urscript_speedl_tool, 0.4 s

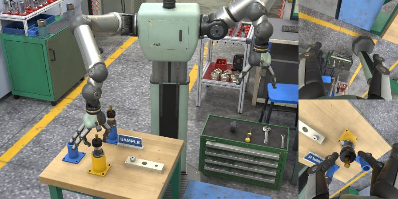R -235 933 1312, 0 100 0, -92 0 -40, 50, tips 0 -35 145, 23 102 129, 0 32 147, -23 103 129. L 451 753 1481, 0 100 0, -100 0 9, 126, tips 0 76 145, 23 -74 147, 0 -74 147, -23 -74 147. Base. Camera 1087, -1 49 87, 100 2 0

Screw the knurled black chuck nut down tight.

speedl(in_tool([-0.002, -0.001, -0.001, 0.00, 0.00, 0.03]), a=5) # right
rq_move(177) # right
set_thumb([0.000, 0.011, 0.000]) # right
set_index([0.000, 0.000, 0.000]) # right
set_middle([0.000, -0.013, 0.000]) # right
set_ring([0.000, 0.000, 0.000]) # right
speedl(in_tool([0.000, 0.000, 0.000, 0.00, 0.00, 0.00]), a=5) # left
rq_move(0) # left
set_thumb([0.000, 0.000, 0.000]) # left
set_index([0.000, 0.000, 0.000]) # left
set_middle([0.000, 0.000, 0.000]) # left
set_ring([0.000, 0.000, 0.000]) # left
set_base([0.000, 0.000, 0.000])
